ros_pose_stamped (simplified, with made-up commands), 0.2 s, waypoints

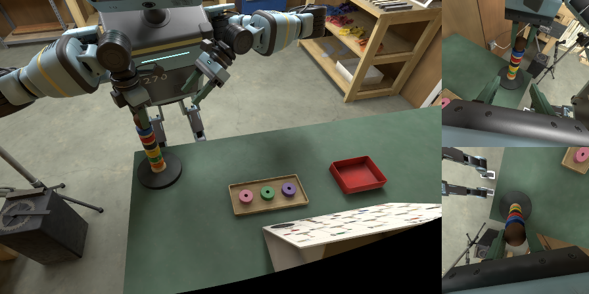R 422 -136 248, 0 0 -100, 93 36 0, 38. L 392 25 271, 13 -78 -61, -99 -17 0, 62. Camera 992 -92 709, -63 21 -75, 36 93 -3
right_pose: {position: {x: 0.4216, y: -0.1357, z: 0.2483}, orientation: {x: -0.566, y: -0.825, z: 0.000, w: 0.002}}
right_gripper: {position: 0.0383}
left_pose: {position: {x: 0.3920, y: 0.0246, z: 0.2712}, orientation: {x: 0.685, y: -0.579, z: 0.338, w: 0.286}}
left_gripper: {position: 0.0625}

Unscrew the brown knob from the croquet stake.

right_pose: {position: {x: 0.4212, y: -0.1348, z: 0.2491}, orientation: {x: -0.334, y: -0.942, z: 0.001, w: 0.001}}
right_gripper: {position: 0.0281}
left_pose: {position: {x: 0.3918, y: 0.0250, z: 0.2712}, orientation: {x: 0.685, y: -0.579, z: 0.338, w: 0.286}}
